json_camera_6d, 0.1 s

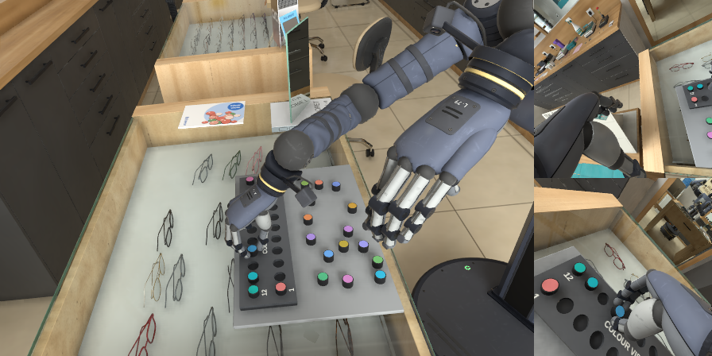R -31 139 808, 7 80 60, -94 25 -21, 15, tips 15 29 125, 24 60 126, 6 59 127, -10 41 61, -22 40 55. L 169 31 462, 9 79 61, 88 -34 32, 96, tips 15 12 123, 21 -106 124, 4 -106 125, -13 -107 122, -28 -104 102. Base. Camera 1435, -9 -79 -61
{"right": {"position": [-0.031, 0.139, 0.808], "rotation": [0.320, 0.552, -0.770, -0.944, 0.250, -0.214], "gripper": 0.015, "thumb": [0.015, 0.029, 0.125], "index": [0.024, 0.060, 0.126], "middle": [0.006, 0.059, 0.127], "ring": [-0.010, 0.041, 0.061], "little": [-0.022, 0.040, 0.055]}, "left": {"position": [0.169, 0.031, 0.462], "rotation": [-0.459, -0.509, 0.728, 0.884, -0.343, 0.317], "gripper": 0.096, "thumb": [0.015, 0.012, 0.123], "index": [0.021, -0.106, 0.124], "middle": [0.004, -0.106, 0.125], "ring": [-0.013, -0.107, 0.122], "little": [-0.028, -0.104, 0.102]}, "base": [0.000, 0.000, 0.000]}

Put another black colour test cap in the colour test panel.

{"right": {"position": [-0.032, 0.138, 0.807], "rotation": [0.321, 0.552, -0.770, -0.944, 0.250, -0.214], "gripper": 0.019, "thumb": [0.015, 0.027, 0.125], "index": [0.024, 0.063, 0.126], "middle": [0.006, 0.062, 0.126], "ring": [-0.010, 0.041, 0.061], "little": [-0.021, 0.040, 0.055]}, "left": {"position": [0.169, 0.031, 0.462], "rotation": [-0.459, -0.509, 0.728, 0.884, -0.343, 0.317], "gripper": 0.096, "thumb": [0.015, 0.012, 0.123], "index": [0.021, -0.106, 0.124], "middle": [0.004, -0.106, 0.125], "ring": [-0.013, -0.107, 0.122], "little": [-0.028, -0.104, 0.102]}, "base": [0.000, 0.000, 0.000]}
